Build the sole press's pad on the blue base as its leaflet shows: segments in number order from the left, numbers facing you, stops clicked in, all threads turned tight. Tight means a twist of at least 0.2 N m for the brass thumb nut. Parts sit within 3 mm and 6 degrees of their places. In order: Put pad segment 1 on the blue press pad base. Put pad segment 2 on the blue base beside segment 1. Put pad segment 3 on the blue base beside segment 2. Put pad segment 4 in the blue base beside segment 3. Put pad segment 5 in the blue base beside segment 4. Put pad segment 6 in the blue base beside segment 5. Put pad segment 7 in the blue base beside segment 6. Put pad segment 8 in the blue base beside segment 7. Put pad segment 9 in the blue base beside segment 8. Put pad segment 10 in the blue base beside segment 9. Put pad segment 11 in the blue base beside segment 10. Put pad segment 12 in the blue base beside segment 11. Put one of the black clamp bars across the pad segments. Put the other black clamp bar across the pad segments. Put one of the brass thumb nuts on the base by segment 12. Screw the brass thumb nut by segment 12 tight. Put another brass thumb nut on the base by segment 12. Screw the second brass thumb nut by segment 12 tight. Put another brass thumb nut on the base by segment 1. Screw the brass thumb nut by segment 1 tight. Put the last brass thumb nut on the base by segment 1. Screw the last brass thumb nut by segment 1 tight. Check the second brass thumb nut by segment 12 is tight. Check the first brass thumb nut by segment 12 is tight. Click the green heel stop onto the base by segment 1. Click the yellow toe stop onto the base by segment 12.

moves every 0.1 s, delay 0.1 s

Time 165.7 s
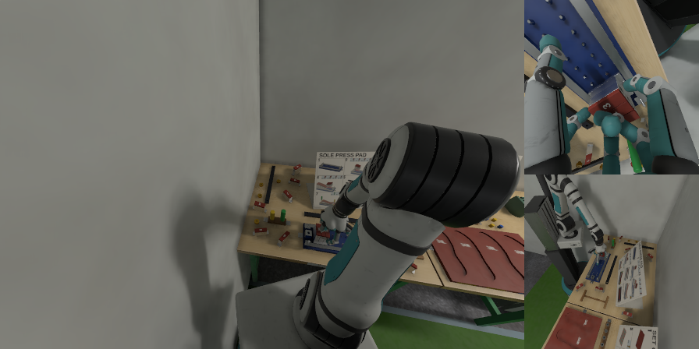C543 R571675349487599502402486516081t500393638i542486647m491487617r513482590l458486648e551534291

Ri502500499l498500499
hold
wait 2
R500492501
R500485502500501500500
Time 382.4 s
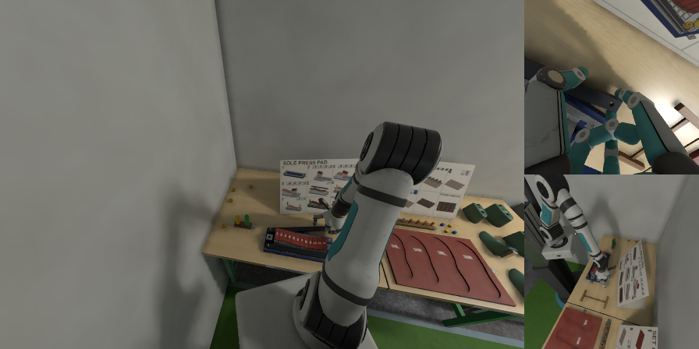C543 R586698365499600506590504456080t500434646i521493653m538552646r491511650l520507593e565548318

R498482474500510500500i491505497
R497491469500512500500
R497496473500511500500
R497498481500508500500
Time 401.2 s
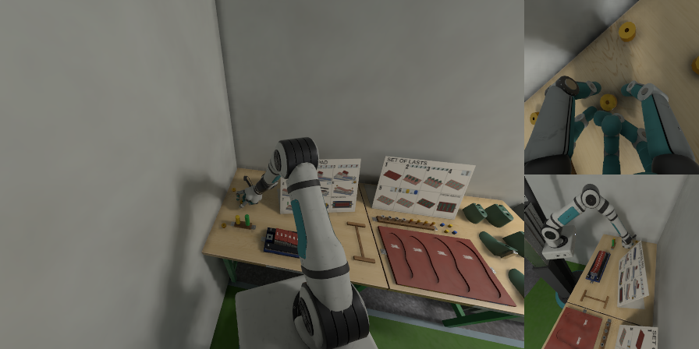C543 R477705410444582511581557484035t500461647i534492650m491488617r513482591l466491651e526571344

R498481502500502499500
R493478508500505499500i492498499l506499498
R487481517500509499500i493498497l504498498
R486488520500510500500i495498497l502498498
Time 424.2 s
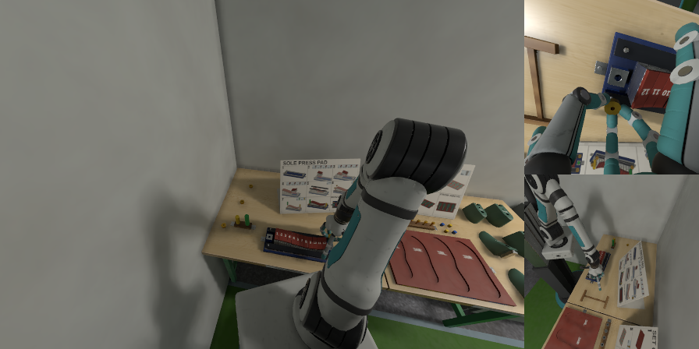C543 R584693352500600500436500577019t500483645i612464629m511515646r491514645l390464630e561541308

R501504499
R500504499
R499504500
R500503500
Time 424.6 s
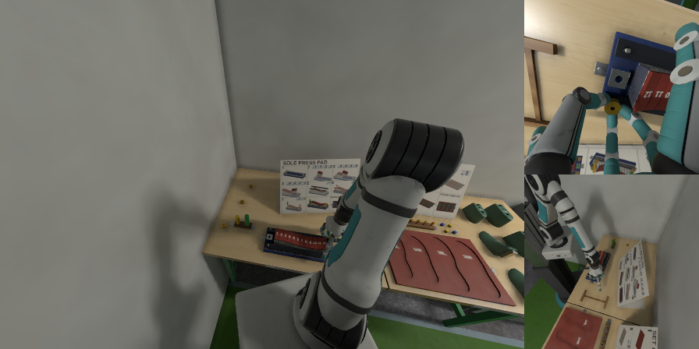C543 R584695352500600500436500577019t500483645i612464629m511515646r491514645l390464630e562542310

hold
hold
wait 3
Rt500490498m504506499r496506499
Rr496506500
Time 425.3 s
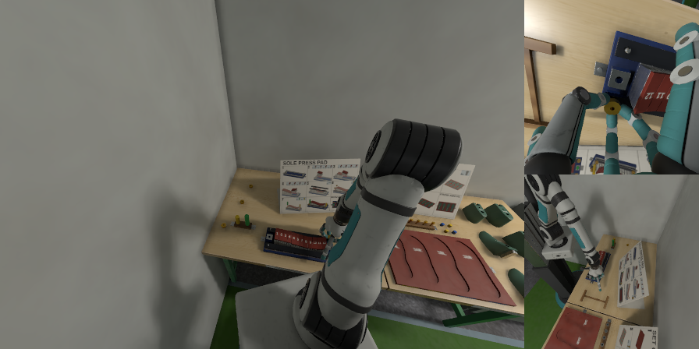C543 R584695352500600500436500577019t500482645i612464629m511515645r491514645l390464630e562543310

Rt500490497r496506499
R500500499t500488500m504506499r496506499
Rt500493503m506508502r494507501
Rt500496504r494507503
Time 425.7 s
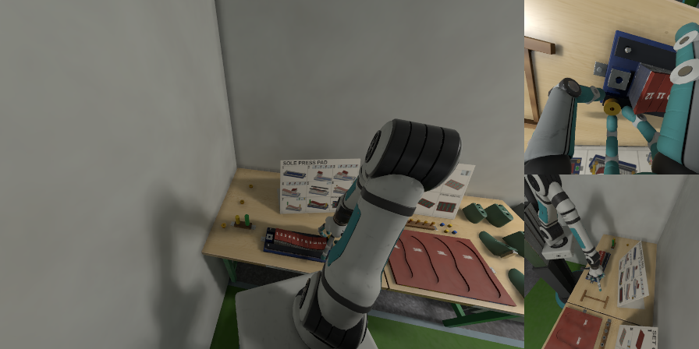C543 R584696352500600500436500577038t500469643i612464629m515521644r486520643l390464630e562543310

Rt500500503m503504502
Rm501501501
hold
hold
R500490499
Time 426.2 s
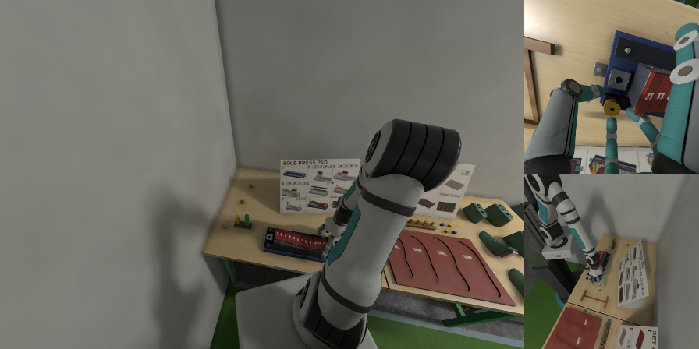C543 R584696352500600500436500577049t500467646i612464629m519526646r481526646l390464630e562543310

R500482499
R500486499
R500495500
hold
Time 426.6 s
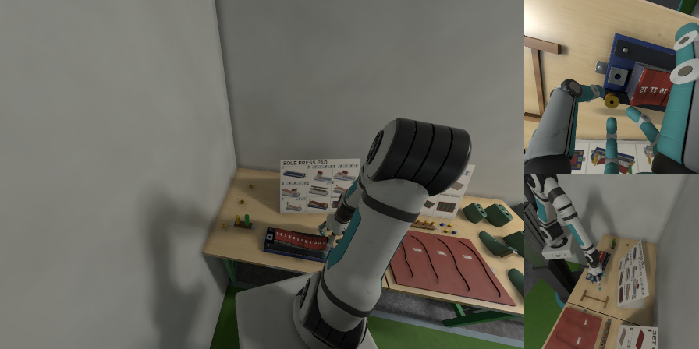C543 R584691352500600500436500577049t500467646i612464629m519526646r481526646l390464630e560540307

hold
Rt500508500m506508500r494508500
R500499499m509513503r491513503
Rt500507500m510513503r490513503
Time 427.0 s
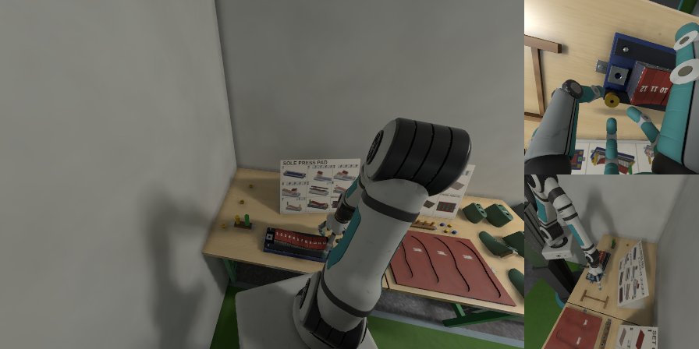C543 R584691352500600500436500577052t500471647i612464629m521529647r479529647l390464630e560540306

Rm510513502r490513502
Rm510514501r490514501
Rm510514500r490514500
Rm510514499r490514499
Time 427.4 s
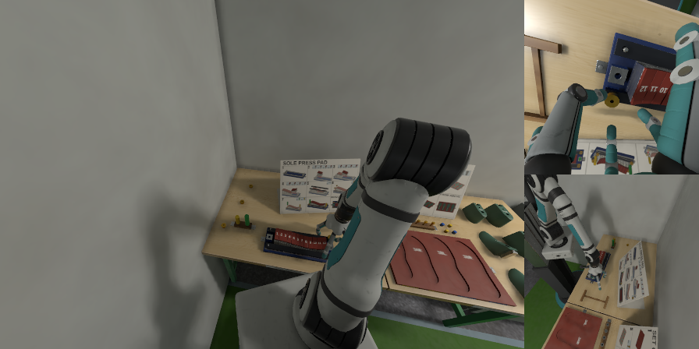C543 R584691352500600500436500577076t500475646i612464629m534546650r467546650l390464630e560540306

Rm510514498r490514498
Rm510514497r490514497
Rm510514496r490514496
Rm510514495r490514495
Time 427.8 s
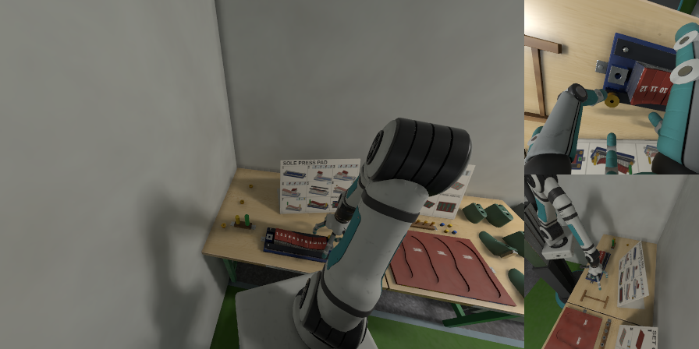C543 R584691352500600500436500577103t500475646i612464629m545562648r455562648l390464630e560540306

Rm510514494r490513494
R500499499500499500500m509513493r490513493
R500497500500493501500m509513492r491513492
R500494500499485502500m509512491r491512492
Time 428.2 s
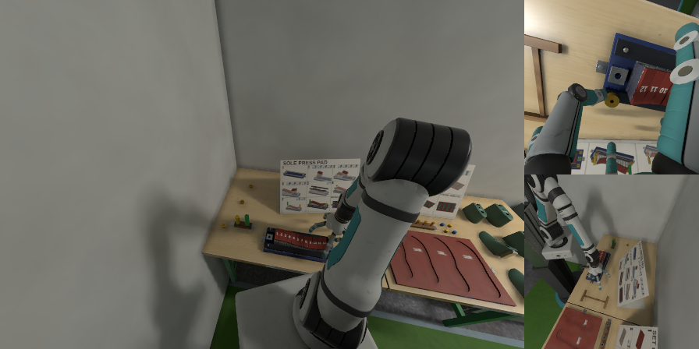C543 R584691352500600500435500576129t500475646i612464629m557578641r443578641l390464630e560540306

R501491500498476503500m507509494r494509494
R500490501498468504500m505507496r495506496
R500491502499464505500m503504497r497505497
R500492503500462506500m503505497r497504497
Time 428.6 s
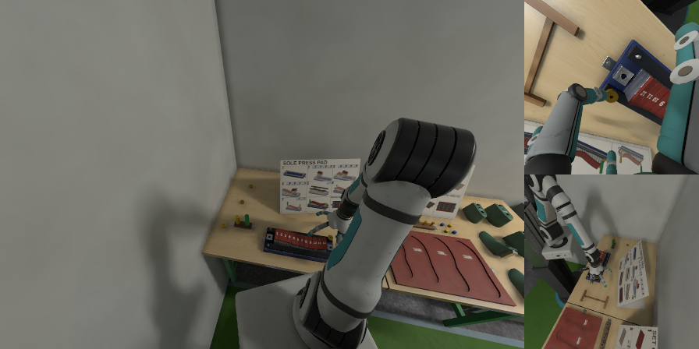C543 R584687353495600497410497544147t500476646i612464629m565590633r436588634l390465630e560540305

R499496505500461507500t500501499m503505496r497504497
R498500507501462507500t500502499m503504497r497504497
R498504506501462507500t500503498r497504497
R499506505502463507500
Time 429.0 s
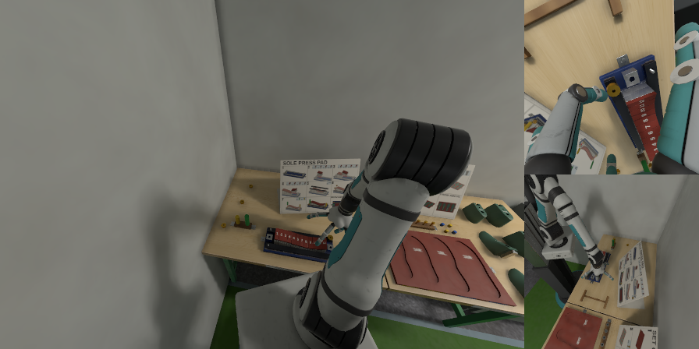C543 R583686355488599493402487487155t500477646i612464629m569595630r432593630l390465630e561541307

R499510505502469507500t500502499
R499512504502477505500t500501499
R499514502502487503500
R500515500
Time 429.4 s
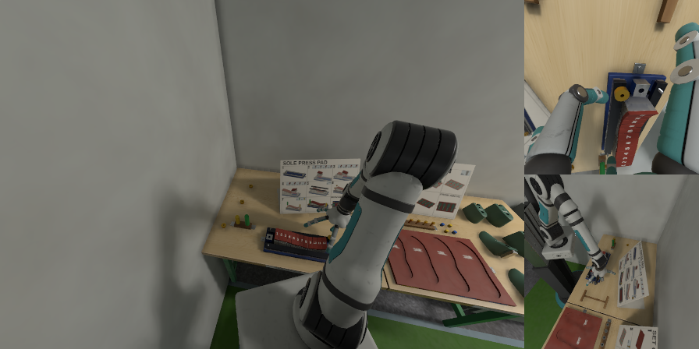C543 R582691357483598489417480447155t500479644i612464629m569595629r431595629l390465630e565545313

R500509499t500501500
R500502500
hold
hold
hold
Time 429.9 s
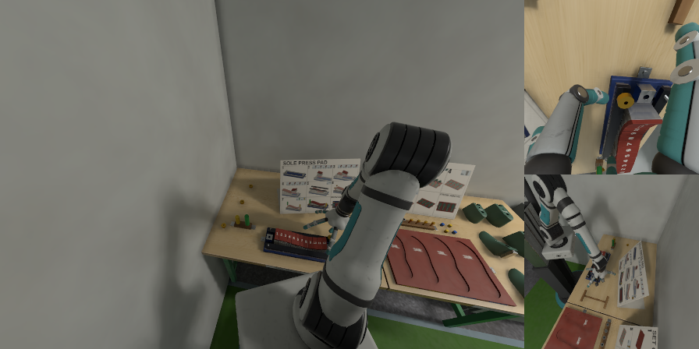C543 R583694357483598489418480446154t500480644i612464629m569595629r431595629l390465630e566547316

R496498487
R493497476
R498497477
R503499480t500503497
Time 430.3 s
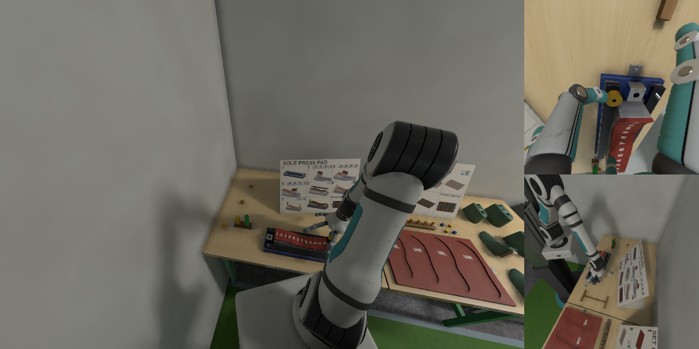C543 R581693352484598490418481446157t500475646i612464629m569595629r431595629l390465630e565545313

R502501479t500508495
R502501482t500513494
R510500497t500517492
R517499515t500517491
